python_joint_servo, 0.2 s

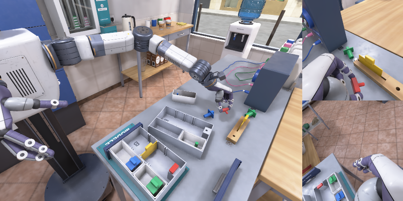R joints 113 23 -87 133 -114 90 3, 433 44 1171, 39 73 -56, 67 -64 -36, 96, tips 15 -12 123, 21 106 124, 4 106 125, -13 107 122, -28 104 102. L joints 96 74 -112 70 64 -39 89, 628 643 964, 42 -19 -89, -42 -91 0, 17, tips 15 -25 125, 15 -71 126, 7 -44 68, -10 -41 60, -21 -40 54. Torso joints 703. Base. Camera 744 37 1424, -55 56 -62, 71 70 -1
right.servo_j([1.970, 0.408, -1.514, 2.323, -1.994, 1.564, 0.054])
right.gripper.move(0.096)
right.move_thumb(0.015, -0.012, 0.123)
right.move_index(0.021, 0.106, 0.124)
right.move_middle(0.004, 0.106, 0.125)
right.move_ring(-0.013, 0.107, 0.122)
right.move_little(-0.028, 0.104, 0.102)
left.servo_j([1.680, 1.285, -1.958, 1.225, 1.124, -0.686, 1.546])
left.gripper.move(0.017)
left.move_thumb(0.015, -0.025, 0.125)
left.move_index(0.015, -0.071, 0.126)
left.move_middle(0.007, -0.044, 0.068)
left.move_ring(-0.010, -0.041, 0.060)
left.move_little(-0.021, -0.040, 0.054)
torso.move(0.703)
base.move(0.000, 0.000, 0.000)

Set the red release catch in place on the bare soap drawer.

right.servo_j([1.970, 0.408, -1.510, 2.322, -1.991, 1.566, 0.052])
left.servo_j([1.743, 1.268, -2.011, 1.196, 1.276, -0.685, 1.269])
left.gripper.move(0.002)
left.move_thumb(0.015, -0.030, 0.123)
left.move_index(0.015, -0.065, 0.125)
left.move_little(-0.021, -0.040, 0.055)
torso.move(0.702)
